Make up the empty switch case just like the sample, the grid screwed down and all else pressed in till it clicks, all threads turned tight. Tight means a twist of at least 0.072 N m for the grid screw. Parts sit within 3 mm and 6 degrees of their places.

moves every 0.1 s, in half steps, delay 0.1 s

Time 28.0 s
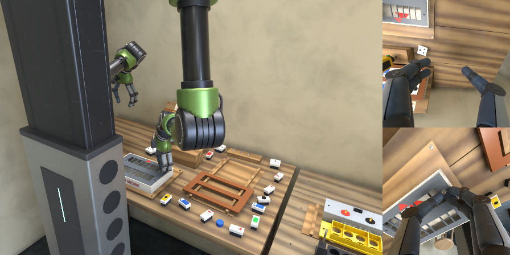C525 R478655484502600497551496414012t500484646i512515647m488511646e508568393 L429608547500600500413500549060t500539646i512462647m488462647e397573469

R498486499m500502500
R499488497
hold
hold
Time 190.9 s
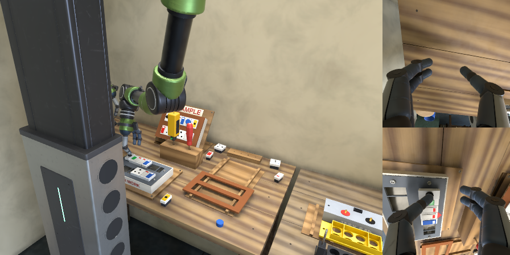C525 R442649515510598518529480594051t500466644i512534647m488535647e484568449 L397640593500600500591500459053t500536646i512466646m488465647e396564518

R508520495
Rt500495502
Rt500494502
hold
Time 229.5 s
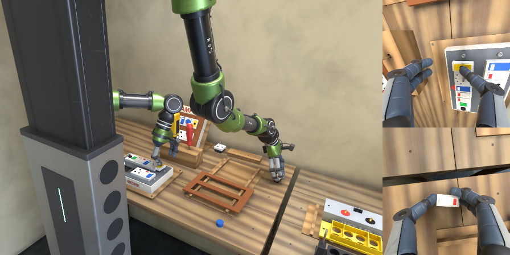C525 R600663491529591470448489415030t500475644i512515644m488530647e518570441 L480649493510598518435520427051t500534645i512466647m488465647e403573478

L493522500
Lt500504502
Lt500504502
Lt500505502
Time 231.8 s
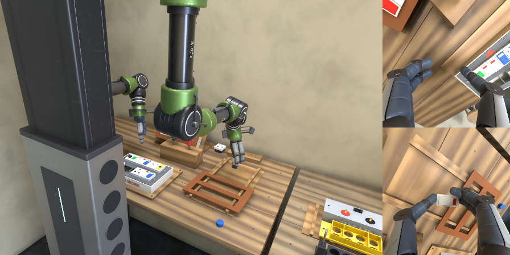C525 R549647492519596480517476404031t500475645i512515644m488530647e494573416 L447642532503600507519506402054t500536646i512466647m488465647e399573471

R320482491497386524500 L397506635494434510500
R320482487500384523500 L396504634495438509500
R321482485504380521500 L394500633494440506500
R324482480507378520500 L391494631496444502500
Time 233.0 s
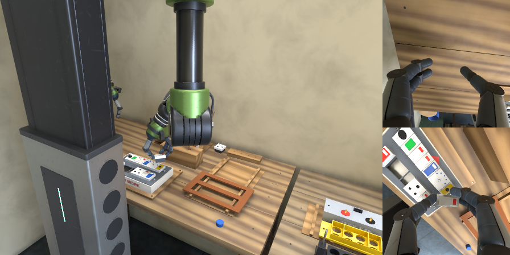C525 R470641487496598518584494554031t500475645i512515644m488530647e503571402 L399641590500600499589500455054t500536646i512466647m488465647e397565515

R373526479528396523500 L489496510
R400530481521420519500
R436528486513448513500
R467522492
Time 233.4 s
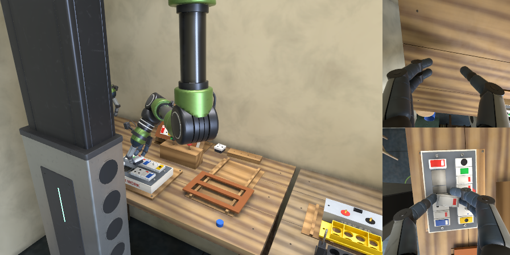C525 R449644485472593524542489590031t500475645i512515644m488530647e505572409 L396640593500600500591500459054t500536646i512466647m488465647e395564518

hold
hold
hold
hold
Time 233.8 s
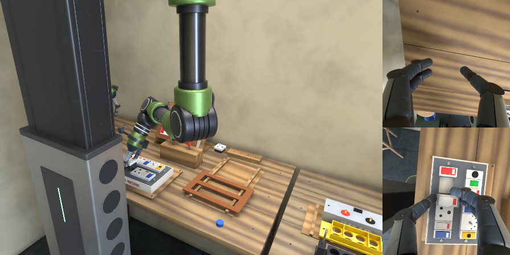C525 R445647484466591523532488594031t500475645i512515644m488530647e505572412 L396640594500600500591500459054t500536646i512466647m488465647e395564518

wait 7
R502500497 L502496497
R503500495 L503496495
hold
hold
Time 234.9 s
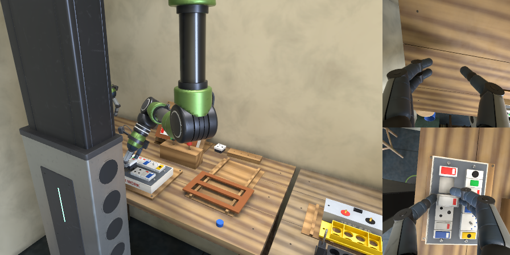C525 R445647484466591523532488594031t500475645i512515644m488530647e505572412 L396640593500600500591500459054t500536646i512466647m488465647e395564518

hold
hold
R499506497
R500512496502498501500
R500522496
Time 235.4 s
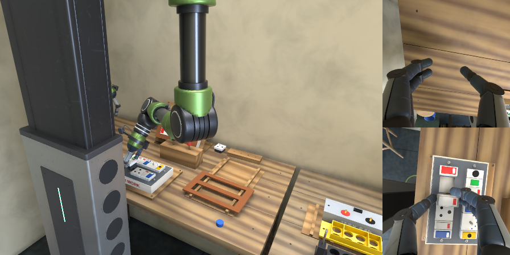C525 R445647484466591523532488594031t500475645i512515644m488530647e505572411 L397640593500600500591500459054t500536646i512466647m488465647e396564518

R500526496502496501500
R502528497
R501524498
R501518498
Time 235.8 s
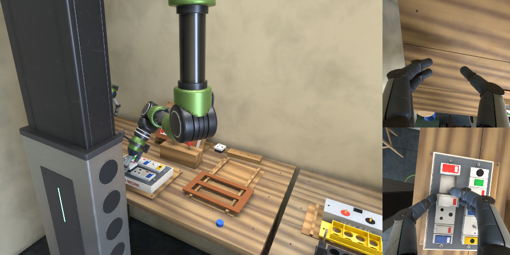C525 R445651483465591523530487594031t500475645i512515644m488530647e505573412 L397640593500600500591500459054t500536646i512466647m488465647e396564518

R499512497
R500508496
hold
hold
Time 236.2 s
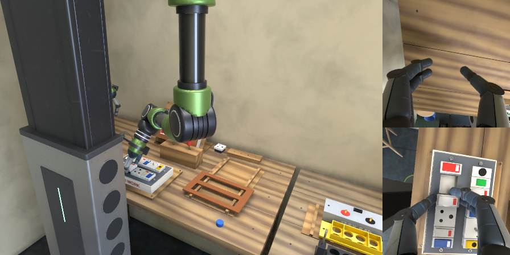C525 R445653483465591524530487594030t500475645i512515644m488530647e504573413 L397640593500600500591500459054t500536646i512466647m488465647e396564518

hold
R502500497t500505499m500491498
Rt500499500m500499500
R502498497t500498500i500502500m500501500
R502492497t500497500i500503500m500502500
R502474497t500497500i500505500m500503500
R501458498498500499500t500493500i500513502m500507500
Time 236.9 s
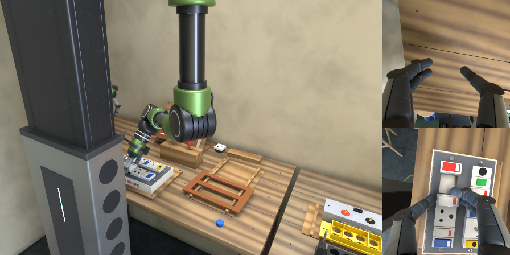C525 R445653483466591523530487594035t500472645i512516644m488532647e504573413 L397640593500600500591500459054t500536646i512466647m488465647e396564518

R502454504496502486500i500514502m500505500
R503460511497504470500t500495500i500512502m500501500
R507474527494506455500i500507501m500498500
R512486539493506445500i500504501
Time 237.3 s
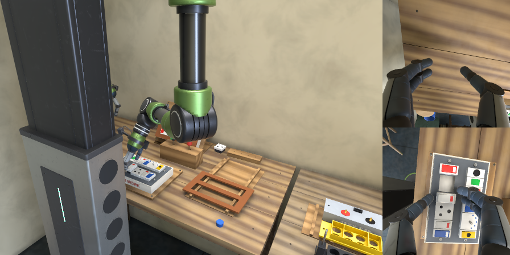C525 R446647484471593522530487594050t500466645i512530646m488537647e505573413 L397640593500600500591500459054t500536646i512466647m488465647e396564518

R514496543492508442500
R511500537493508445500
R507508523496506460500i500501500
R504516509
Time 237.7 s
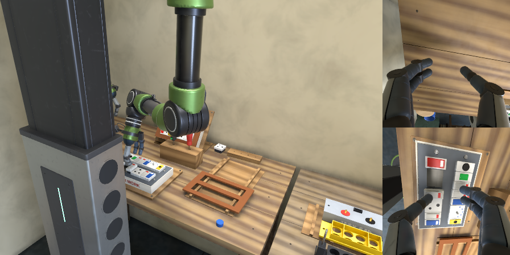C525 R448646490500598519529482594052t500465645i512534647m488535647e499573424 L397640593500600500591500459054t500536646i512466647m488465647e396564518

R504524498499500490500
R504528493
R504528493
R506526494
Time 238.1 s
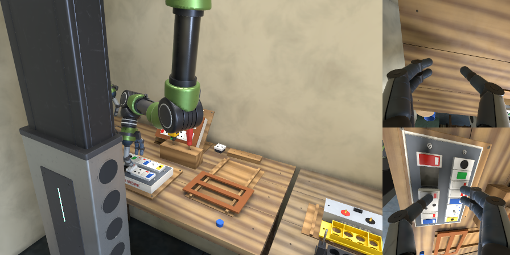C525 R449649491510598518528480594052t500466645i512534647m488535647e496573428 L396640593500600500591500459054t500536646i512466647m488465647e396564518

R508522495t500498501
Rt500497502
Rt500496502
Rt500494502
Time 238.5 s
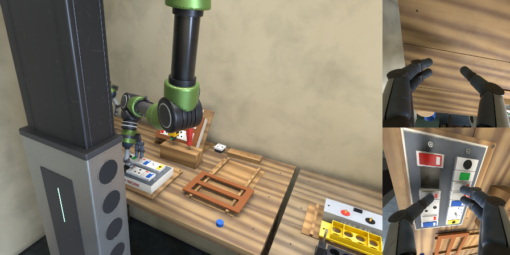C525 R449651491510598517528481594050t500468644i512534647m488535647e496573429 L396640593500600500591500459054t500536646i512466647m488465647e396564518

R506512494t500494502
hold
Rt500493502
Rt500492502
R506510494t500491502
R506508494
R509496496503504499500t500491502
R516476500503510499500t500491502
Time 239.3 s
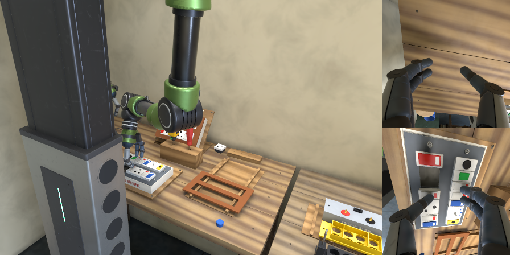C525 R449650491509598517528481594051t500466645i512534647m488535647e496573429 L397640593500600500591500459054t500536646i512466647m488465647e396564518

R536446510500528504500t500491501
R562414529498554511500t500497500
R588394543495578516500t500504499
R608386550493590519500t500506499
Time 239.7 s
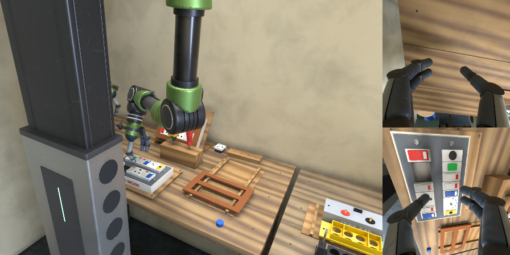C525 R455642494509598515545483588059t500459647i512534647m488535647e498573426 L397640593500600500591500459054t500536646i512466647m488465647e396564518

R618384551496596523500t500505499
R625386548497594524500
R630394551501592526500
R632402555504590525500
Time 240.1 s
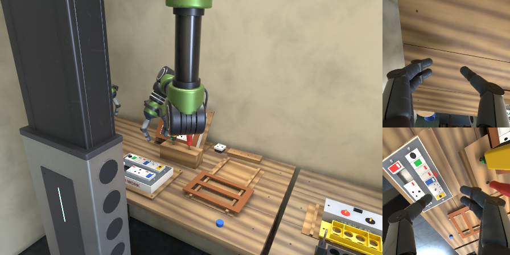C525 R472624502503600509583493555054t500464646i512534647m488535647e500573422 L397640593500600500591500459054t500536646i512466647m488465647e396564518

R638416561508586526500
R642432570509584524500
R648458576510578522500
R652484578511574520500
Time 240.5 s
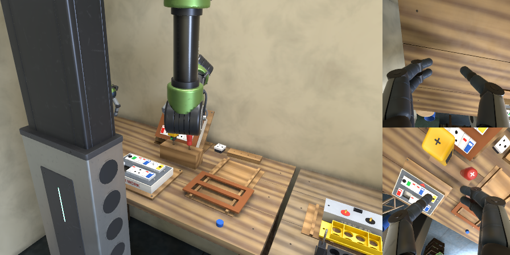C525 R493612512493599513599506512053t500464646i512534647m488535647e499573423 L397640593500600500591500459054t500536646i512466647m488465647e396564518

R653514576508568518500
R651540571506564517500
R645566565502560517500
R638588558499556513500
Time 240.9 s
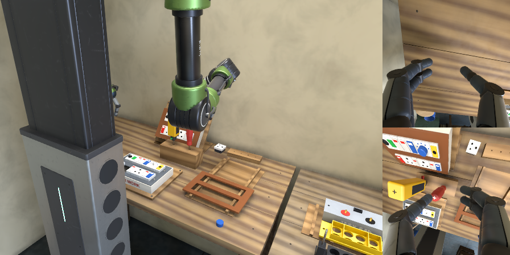C525 R516614525488597519596517476053t500464646i512534647m488535647e502573431 L397640593500600500591500459054t500536646i512466647m488465647e396564518

R625604555498552508500
R613618553496546502500
R596628557497538494500
R580636561498530483500
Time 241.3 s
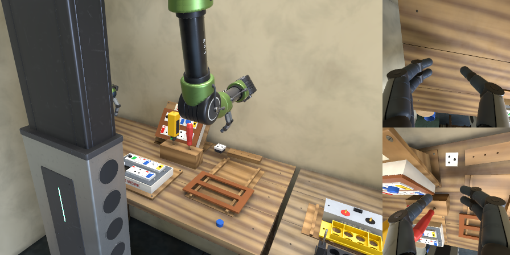C525 R535630534488597520584521451053t500464646i512534647m488535647e510571440 L397640593500600500591500459054t500536646i512466647m488465647e396564518

R557630564500520472500
R535612562501510466500
R517582554503502467500
R505552538504498474500
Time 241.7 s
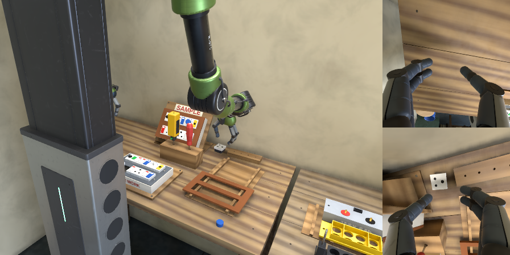C525 R545649544502598520580510441053t500464646i512534647m488535647e516568451 L397640593500600500591500459054t500536646i512466647m488465647e396564518

R501528522503498483500
hold
hold
hold
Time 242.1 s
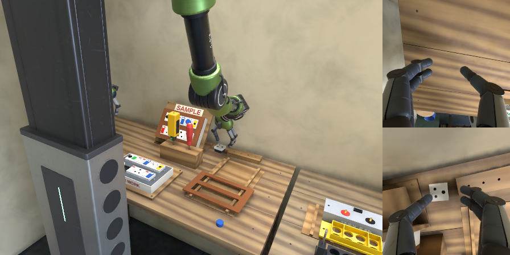C525 R546655548511597521582503442053t500464646i512534647m488535647e517566456 L397640593500600500591500459054t500536646i512466647m488465647e396564517

hold
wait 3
R496504500
R492510502
R487518506
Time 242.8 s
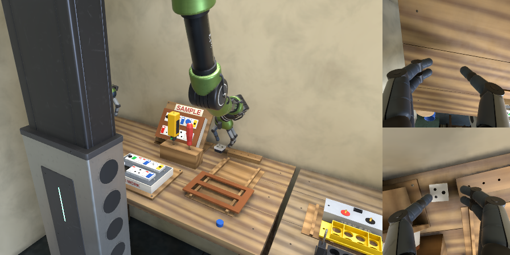C525 R546655548511597522582503442053t500464646i512534647m488535647e517566456 L397640593500600500591500459054t500536646i512466647m488465647e396564518

R485524510
R484528511
R485528510
R489526507
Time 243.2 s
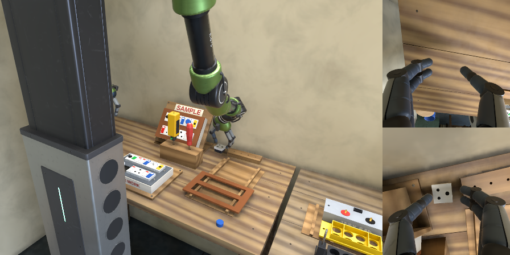C525 R543658550511597521582503442053t500464646i512534647m488535647e517565459 L397640593500600500591500459054t500536646i512466647m488465647e396564518

R491522504t500504500i500496500m500495500
R495518501t500505500i500495500
R497512501t500505500i500495500m500494500
R498508499t500505500i500495500m500494500
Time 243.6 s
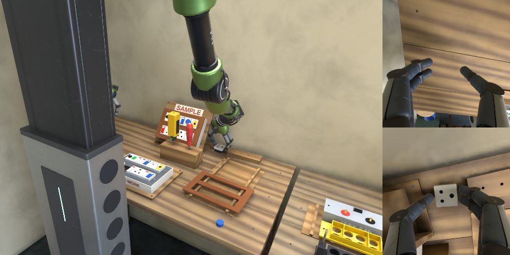C525 R542662551511597521582503442048t500467646i512532647m488532647e518563463 L397640593500600500591500459054t500536646i512466647m488465647e396564517

Rt500503499i500498499m500498499
Rt500507498i500495499m500495499
Rt500512497i500491498m500491498
Rt500514496i500489497m500489497
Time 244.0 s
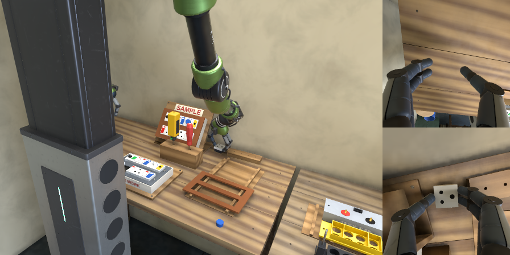C525 R542664551511597522582503442041t500471645i512529646m488529647e519562464 L397640593500600500591500459054t500536646i512466647m488465647e396564517

Rm500488497
Ri500489497
Rt500513497i500489498
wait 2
R502496497
R503490495
R509472489
R515452479502498501500
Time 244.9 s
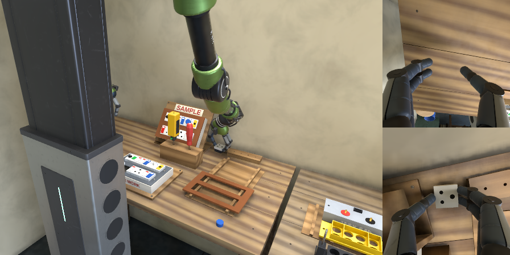C525 R542663551511597521582503442039t500472645i512528646m488528646e519562464 L397640593500600500591500459054t500536646i512466647m488465647e396564517

R520432447500490504500
R518422411498480508500
R502426378498466511500
R479436358497456512500
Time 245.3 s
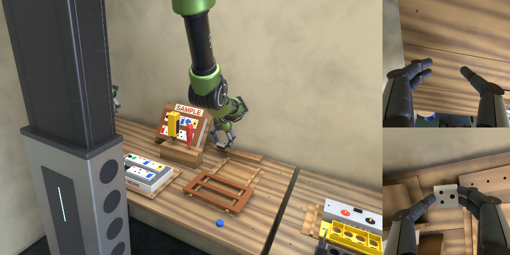C525 R544655546509597522584505446039t500472645i512528646m488528646e516567454 L397640593500600500591500459054t500536646i512466647m488465647e396564517

R451446355496446511500
R427450360492438509500
R403452373488432505500
R383456387485428498500
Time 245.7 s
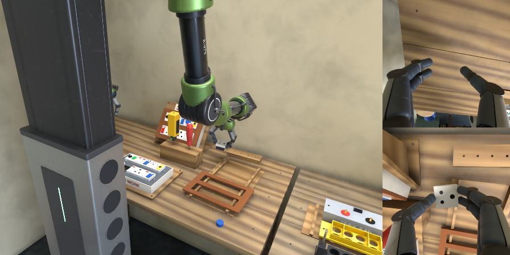C525 R539645524498598521595509469039t500472645i512528646m488528646e509572437 L397640593500600500591500459054t500536646i512466647m488465647e396564518

R367462403485426494500
R357468416484426491500
R348478427488428493500
R342486437489432496500
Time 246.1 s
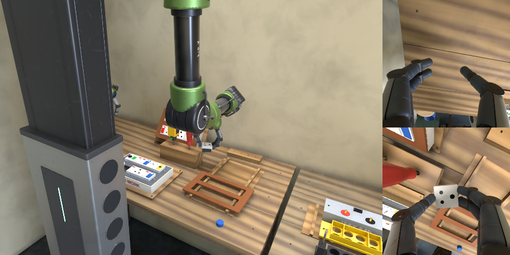C525 R519639508494599512600505506039t500472645i512528646m488528646e501573426 L397640593500600500591500459054t500536646i512466647m488465647e396564518

R340498445493438500500
R337504453497444505500
R336512455502446508500
R334516458505448512500
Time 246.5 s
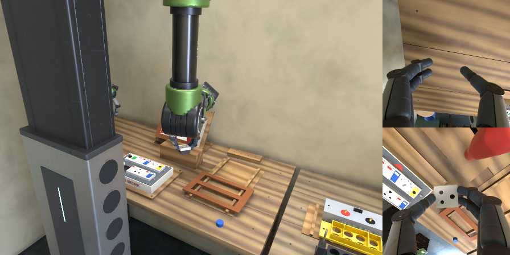C525 R495638499493600506592504539039t500472645i512528646m488528646e498573419 L397640593500600500591500459054t500536646i512466647m488465647e396564518

R333518460507446511500
R333518464509446512500
R332520466514444511500
R336522466516442512500
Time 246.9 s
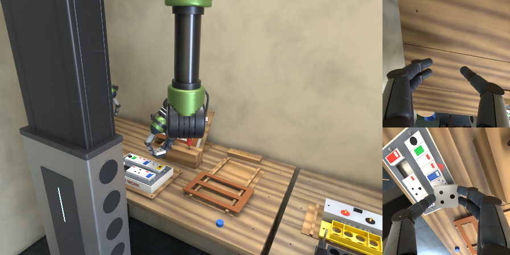C525 R469640493487599506577506564039t500472645i512528646m488528646e500573416 L397640593500600500591500459054t500536646i512466647m488465647e396564518

R354526468516448512500
R380530471513456510500
R420528478509472508500
R454524487506484506500
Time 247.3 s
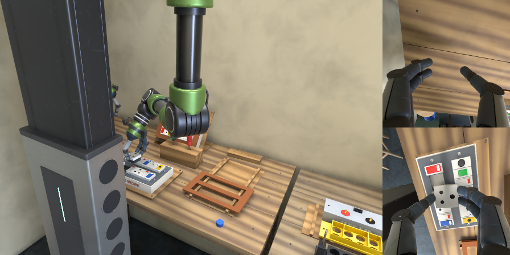C525 R446644489481598509556503583039t500472645i512528646m488528646e501573421 L396640593500600500591500459054t500536646i512466647m488465647e396564518

R480516491502492504500
hold
hold
hold
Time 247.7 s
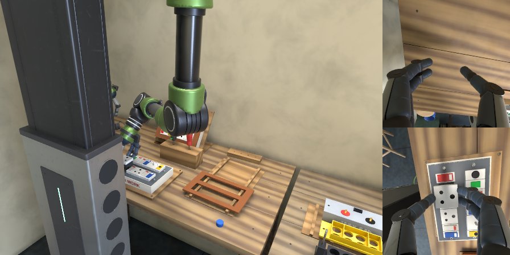C525 R440647487478597510549502587039t500472645i512528646m488528646e500573423 L397640593500600500591500459054t500536646i512466647m488465647e396564518

hold
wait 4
R501506498
R500512500
R500520500502498501500
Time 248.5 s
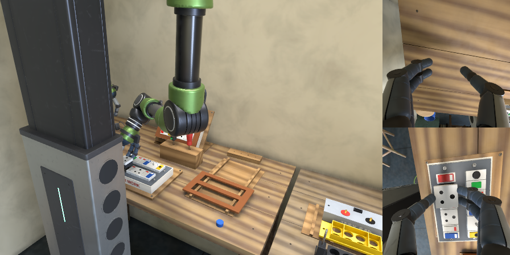C525 R440648487478597510549502587039t500472645i512528646m488528646e500573423 L397640593500600500591500459054t500536646i512466647m488465647e396564518

R500524500
R499526497
R499524497
R499518497
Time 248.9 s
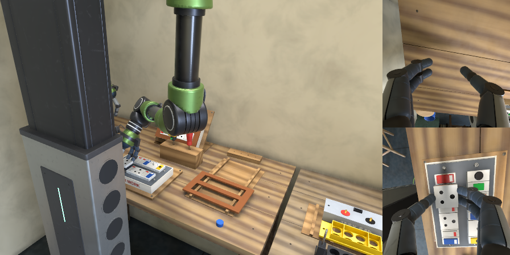C525 R440651488477597510548502587039t500472645i512528646m488528646e499573424 L397640593500600500591500459054t500536646i512466647m488465647e396564518

R501514498
hold
hold
hold
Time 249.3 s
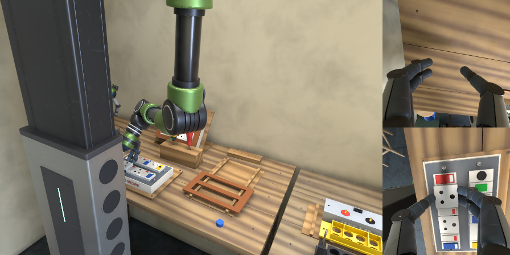C525 R440654488477597510548502588039t500472645i512528646m488528646e499573425 L397640593500600500591500459054t500536646i512466647m488465647e396564518

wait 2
Rt500510498i500491498m500491498
R501496498t500503499i500497499m500497499
R501494498t500499500i500501500m500501500
R501490498t500498500i500502500m500502500
R500474496t500497500i500503500m500503500
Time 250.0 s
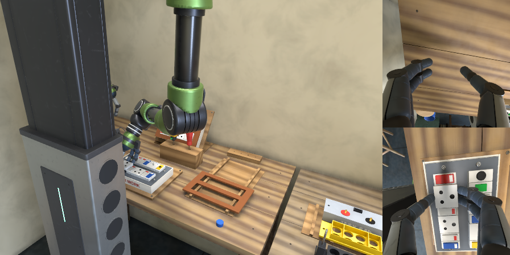C525 R440653488477597510548502587042t500470645i512529646m488529646e499573425 L397640593500600500591500459054t500536646i512466647m488465647e396564518

R502458497501500498500t500496500i500504500m500504500
R502452501502500489500t500496500i500504500m500504500
R504460509504502477500
R509476524506502466500
